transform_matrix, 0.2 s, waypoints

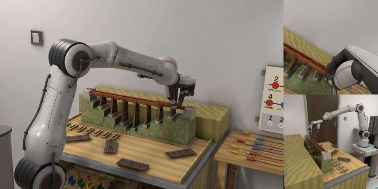R 761 -131 1061, 35 6 -94, 94 0 35, 2, tips 22 54 176, 34 78 178, 9 78 177, -14 61 80, -31 60 72. Base. Camera -714 -717 1597, 85 43 -30, 46 -89 3
matrix: -0.017 0.937 0.348 0.761 0.998 -0.003 0.057 -0.131 0.054 0.348 -0.936 1.061; gripper: 0.002; thumb: 0.022 0.054 0.176; index: 0.034 0.078 0.178; middle: 0.009 0.078 0.177; ring: -0.014 0.061 0.080; little: -0.031 0.060 0.072
base: 0.000 0.000 0.000

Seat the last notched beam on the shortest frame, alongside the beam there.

matrix: -0.017 0.938 0.347 0.779 0.998 -0.002 0.056 -0.130 0.054 0.348 -0.936 1.058; gripper: 0.000; thumb: 0.024 0.073 0.169; index: 0.032 0.068 0.174; middle: 0.008 0.068 0.173; ring: -0.014 0.062 0.079; little: -0.031 0.060 0.073
